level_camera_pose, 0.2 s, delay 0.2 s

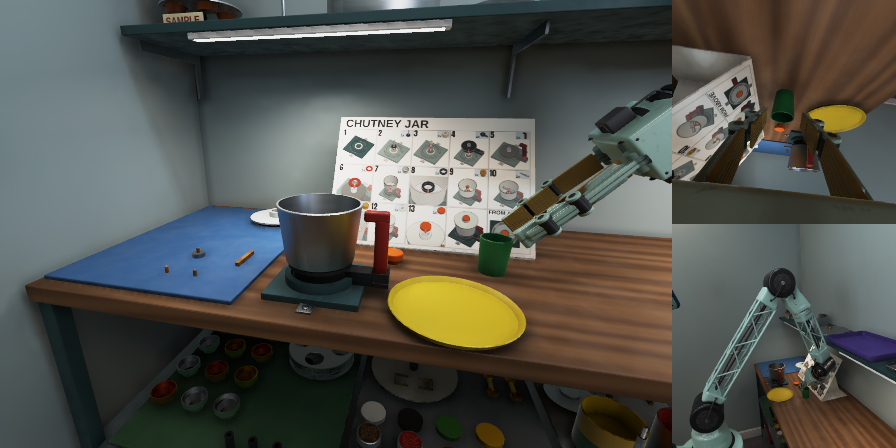R 323 171 542, -68 72 15, -22 0 -98, 68. Camera 266, 0 30 95, 100 -1 0
R581543385432572515478500402068

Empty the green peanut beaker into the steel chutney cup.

R580545386432572516476500403068
